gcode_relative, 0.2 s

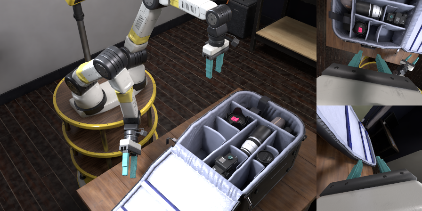R 564 -233 145, 68 -61 -41, -1 -57 82, 50. L 584 238 472, 0 0 -100, 5 -100 0, 50. Camera 1351 -655 1333, -59 45 -67, 63 77 -4

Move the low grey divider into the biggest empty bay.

T1 G91 G1 X7.1 Y-22.7 Z38.5 A-0.5 B-4.0 C-2.1 S49.9
T2 G91 G1 X33.3 Y-8.1 Z-31.3 A-0.2 B-0.6 C1.0 S49.8
